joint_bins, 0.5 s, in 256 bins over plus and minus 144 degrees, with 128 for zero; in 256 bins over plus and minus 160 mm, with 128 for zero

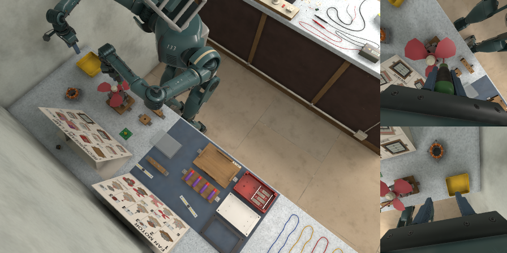R joints 131 53 -119 90 -66 95 22, 472 -323 295, 1 0 -100, 18 -98 0, 56. L joints 103 6 -83 91 103 -98 -46, 387 -53 247, 0 0 -100, -73 68 0, 29. Torso joints 366. Base. Camera 599 780 1422, -25 -31 -92, -77 64 0

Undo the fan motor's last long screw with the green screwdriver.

128 128 128 128 128 128 128 129 132 128 124 128 132 132 183 2 128 128 128 128
